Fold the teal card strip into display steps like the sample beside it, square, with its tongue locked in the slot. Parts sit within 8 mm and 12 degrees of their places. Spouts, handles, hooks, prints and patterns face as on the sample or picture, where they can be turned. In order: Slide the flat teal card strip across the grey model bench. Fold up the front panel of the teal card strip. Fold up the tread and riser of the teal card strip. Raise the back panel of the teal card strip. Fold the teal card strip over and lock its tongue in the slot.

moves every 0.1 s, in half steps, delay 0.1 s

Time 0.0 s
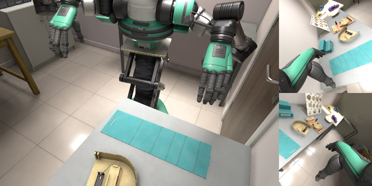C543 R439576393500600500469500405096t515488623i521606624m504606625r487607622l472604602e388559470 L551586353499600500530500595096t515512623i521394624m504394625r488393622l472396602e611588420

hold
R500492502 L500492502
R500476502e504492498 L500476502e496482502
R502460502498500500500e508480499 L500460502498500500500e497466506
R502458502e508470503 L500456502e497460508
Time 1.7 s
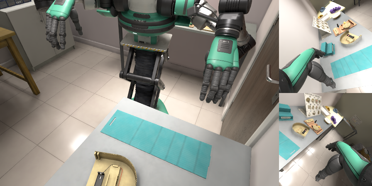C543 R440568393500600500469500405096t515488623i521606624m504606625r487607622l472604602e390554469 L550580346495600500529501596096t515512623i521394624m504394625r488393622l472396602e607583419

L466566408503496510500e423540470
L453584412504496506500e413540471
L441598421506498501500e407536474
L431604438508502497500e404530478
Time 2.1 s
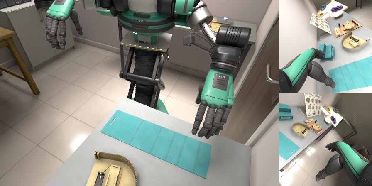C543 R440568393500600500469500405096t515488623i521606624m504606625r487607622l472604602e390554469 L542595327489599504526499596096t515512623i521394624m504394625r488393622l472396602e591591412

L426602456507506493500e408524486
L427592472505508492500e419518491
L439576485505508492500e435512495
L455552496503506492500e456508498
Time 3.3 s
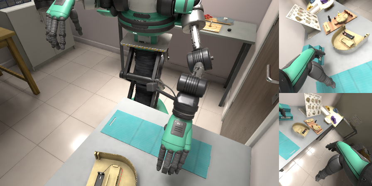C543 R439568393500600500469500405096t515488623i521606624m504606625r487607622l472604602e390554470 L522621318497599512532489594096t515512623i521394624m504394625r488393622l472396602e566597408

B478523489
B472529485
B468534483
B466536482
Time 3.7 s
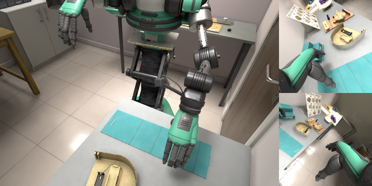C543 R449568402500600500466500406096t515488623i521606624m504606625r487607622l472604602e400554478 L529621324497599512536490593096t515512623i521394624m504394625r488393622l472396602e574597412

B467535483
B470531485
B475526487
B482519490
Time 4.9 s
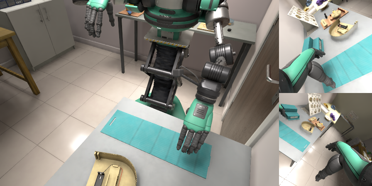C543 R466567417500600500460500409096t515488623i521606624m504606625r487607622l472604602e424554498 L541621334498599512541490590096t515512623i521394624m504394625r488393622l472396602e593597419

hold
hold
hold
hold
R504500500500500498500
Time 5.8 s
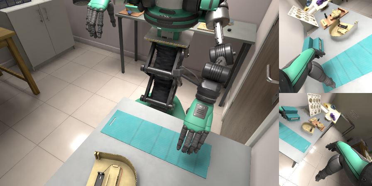C543 R468568416505600499458501409096t515488623i521606624m504606625r487607622l472604602e424555497 L541621334498599512541490590096t515512623i521394624m504394625r488393622l472396602e593597419

R531510485496510472500e500502500
R539510483493512466500e500506500
R542510478495514460500e502510496
R548510476496518456500e501514494
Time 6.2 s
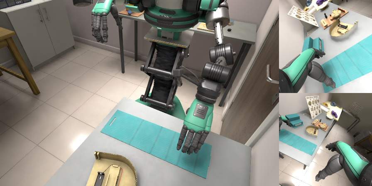C543 R475570412524597494453507412096t515488623i521606624m504606625r487607622l472604602e424556497 L541621334498599512541490590096t515512623i521394624m504394625r488393622l472396602e593597419

R552510476498520450500e502514496
R556508475499522444500e502516496
R556502475503526440500e502518496
R558500473507528435500e503520492
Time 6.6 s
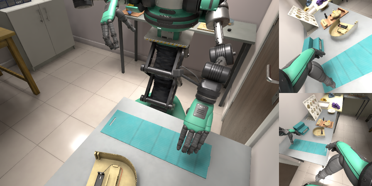C543 R486572407551585488446521418096t515488623i521606624m504606625r487607622l472604602e425559495 L541621334498599512541490590096t515512623i521394624m504394625r488393622l472396602e593597419

R558494471510532429500e503520494
R554494471516534422500e504522496
R550486472519536420500e504522496
R546486470525536416500e505524494
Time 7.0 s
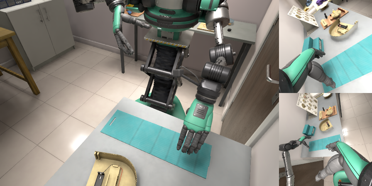C543 R501570400586546476451558435096t515488623i521606624m504606625r487607622l472604602e426563494 L541621334498599512541490590096t515512623i521394624m504394625r488393622l472396602e593597419

R538484469531538411500e505526494
R529482465536538407500e506526496
R521486464542538404500e508528495
R513488463548538402500e508528495
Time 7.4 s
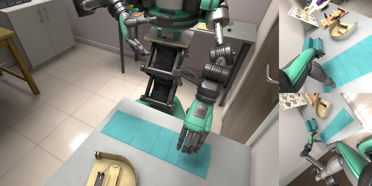C543 R510565393589495455486592462096t515488623i521606624m504606625r487607622l472604602e427568492 L541621334498599512541490590096t515512623i521394624m504394625r488393622l472396602e593597419

R507494463554536397500e510530495
R501500462555532393500e510532495
R499506462557530391500
R501520462559526389500
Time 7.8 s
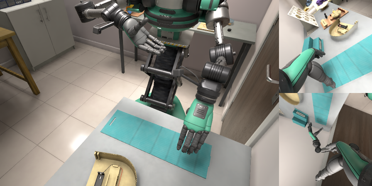C543 R510562383554462425552585494096t515488623i521606624m504606625r487607622l472604602e429574491 L541621334498599512541490590096t515512623i521394624m504394625r488393622l472396602e593597419

R507530465559522387500
R515542469557520383500
R526552476555518383500e530542479
R535556483549516386500e534542477
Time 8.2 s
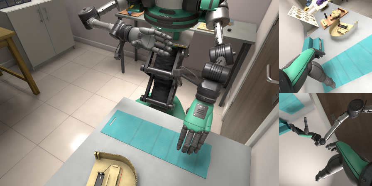C543 R510569375509474404598517504096t515488623i521606624m504606625r487607622l472604602e434582488 L541621334498599512541490590096t515512623i521394624m504394625r488393622l472396602e593597419

R535554489541516392500e538538475
R525554490538522399500e540534475
R501556482538530405500e538526475
R468558473541538412500e532514475
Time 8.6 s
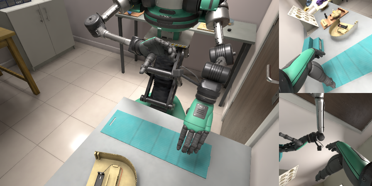C543 R515582371488509401580442485096t515488623i521606624m504606625r487607622l472604602e442590483 L541621334498599512541490590096t515512623i521394624m504394625r488393622l472396602e593597419

R441558467544544426500e522504478
R427554470545544442500e512494481
R426550476542540454500e507490485
R428546484541536462500e503486488
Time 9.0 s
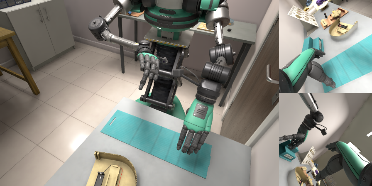C543 R507595366477545414534421450096t515488623i521606624m504606625r487607622l472604602e447592478 L541621334498599512541490590096t515512623i521394624m504394625r488393622l472396602e593597419

R437544495541534466500e501486488
R448542504542530468500e501486490
R459540509540526469500e501486490
R469536515538522471500e501486492
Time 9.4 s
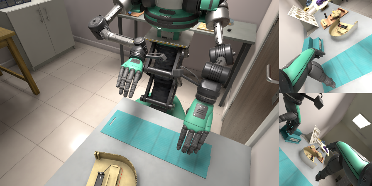C543 R491608365475578443492440421096t515488623i521606624m504606625r487607622l472604602e447589476 L541621334498599512541490590096t515512623i521394624m504394625r488393622l472396602e593597419

R478534522538518473500e501488492
R486528525536516475500e501488492
R492524525534514477500e501488492
R498518526530510479500e501490492
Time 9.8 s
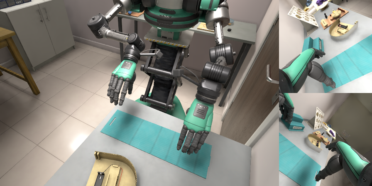C543 R486616370487594470470467410096t515488623i521606624m504606625r487607622l472604602e447587474 L541621334498599512541490590096t515512623i521394624m504394625r488393622l472396602e593597419

R502514526528508480500e501490494
R504512526527508482500e501492494
R508506523523506484500e501492494
R508504521519504486500e500494496
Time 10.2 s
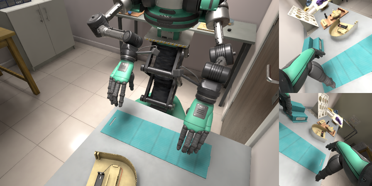C543 R487620377500600491460492409096t515488623i521606624m504606625r487607622l472604602e448585473 L541621334498599512541490590096t515512623i521394624m504394625r488393622l472396602e593597419

R507502517515502489500e500494498
R505502516513502491500
R505500512509500493500
R503500508506500496500
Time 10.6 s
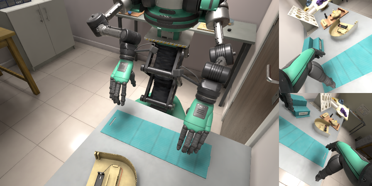C543 R488621381509600503458507409096t515488623i521606624m504606625r487607622l472604602e448584473 L541621334498599512541490590096t515512623i521394624m504394625r488393622l472396602e593597419

R502500504504500498500
hold
hold
hold
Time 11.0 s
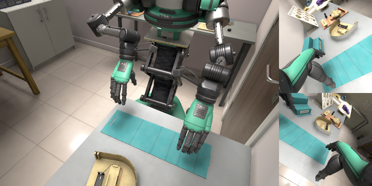C543 R489621382511599507458511410096t515488623i521606624m504606625r487607622l472604602e448584472 L541621334498599512541490590096t515512623i521394624m504394625r488393622l472396602e593597419

R493508489 L500508498
R488518475 L498518496
R481530459 L495530492
R476538448 L495538490
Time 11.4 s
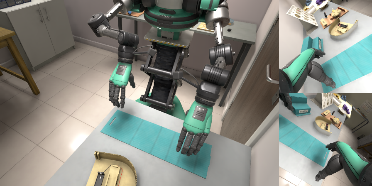C543 R488623380511599507458511410096t515488623i521606624m504606625r487607622l472604602e449584472 L541623334498599513541489590096t515512623i521394624m504394625r488393622l472396602e593597419

R473540442 L495542490
R473540442498502502500 L495542490
R473538444 L495540490
R473538446 L495538492
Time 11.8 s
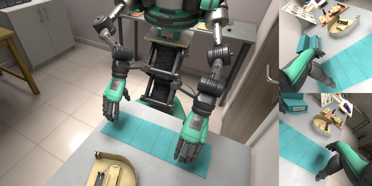C543 R482633367511599508458511410096t515488623i521606624m504606625r487607622l472604602e456584467 L540633331498599513541489590096t515512623i521394624m504394625r488393622l472396602e591598420

R476530452496500500500 L495532492
R483522463 L496526494
R490512481 L498512498
hold
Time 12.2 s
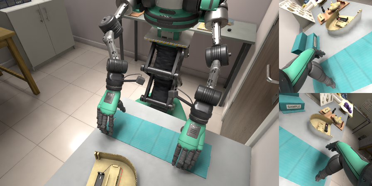C543 R478639358511599507458511410096t515488623i521606624m504606625r487607622l472604602e465582461 L539639330498599513541489590096t515512623i521394624m504394625r488393622l472396602e589598420

hold
hold
R502518500 L500514500
R502536500 L500528500500502500500
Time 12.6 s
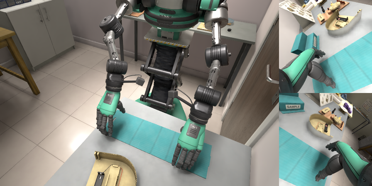C543 R477640358510599506458510410096t515488623i521606624m504606625r487607622l472604602e466582461 L539639330498599512541490590096t515512623i521394624m504394625r488393622l472396602e589598420

R502542500 L500532500
R500534498 L500526500
R500522500 L500520502
R500514502 L500514502
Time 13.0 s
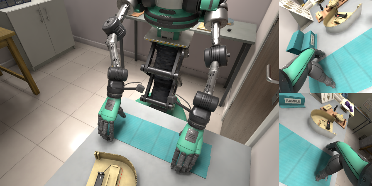C543 R478648358510599506458510410096t515488623i521606624m504606625r487607622l472604602e469585460 L539646329498599513542490590096t515512623i521394624m504394625r488393622l472396602e588599420

R500506500 L500510502
hold
hold
hold
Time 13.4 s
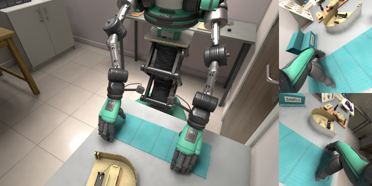C543 R478649358510599506458510410096t515488623i521606624m504606625r487607622l472604602e470585460 L539646329498599511542491590096t515512623i521394624m504394625r488393622l472396602e588599421

L502508502
R500500500 Lm500498501
R502502506 L505506508
R505504512e481502508 L507506513
R510504523 L510506525
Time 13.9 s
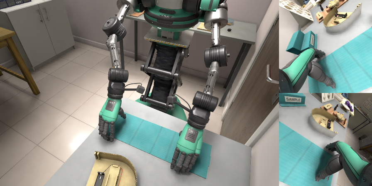C543 R478649359510599506458510410096t515488623i521606624m504607625r487607622l472604602e469586461 L539646330497599511542491590096t515512623i521394624m504392625r488393622l472396602e589600421

R513502537502502500500 L515504539
R519504565 L519504561504502498500m501505501
R523504588502504498500 L521504579504504498500
R524504594502504498500m500497501 L521504585504506500500m500507501
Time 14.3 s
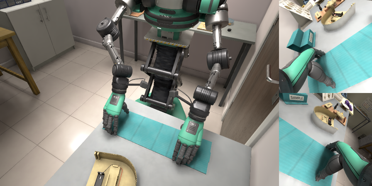C543 R481649369510599505457509410096t515488623i521606624m504609625r487607622l472604602e460589467 L542646339498599511543491590096t515512623i521394624m504389625r488393622l472396602e595606426

R523504588504504498500m500496501 L521504581m500507501
R521504579504504500500m500496501e461514543 L518504571504504500500m500506501
R518504569504504500500m499495501e469508537 L515504563m500505501
R514504553 L514504547
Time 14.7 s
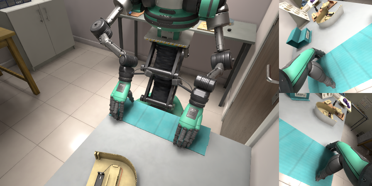C543 R486649386510599504454508412096t515488623i521606624m505608625r487607622l472604602e449594478 L546646355498599510546492588096t515512623i521394624m504393625r488393622l472396602e606615437

R509504535m499495501 L509502533504502498500
R506504520 L506502520
R503504510m500495501 L503502512504502500500
R498500502 L500500502
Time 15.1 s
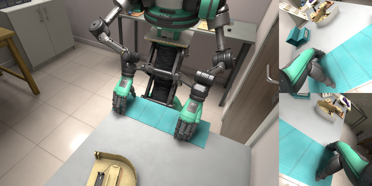C543 R488649393510599505454509412096t515488623i521606624m504607625r487607622l472604602e445595483 L547646361499599511547491588096t515512623i521394624m504394625r488393622l472396602e610617441

R496494496 L498494494
R495478492 L495478492
R497466492m500499501 L496464494m500499500
R500472496m500503500 L498472496m500497499
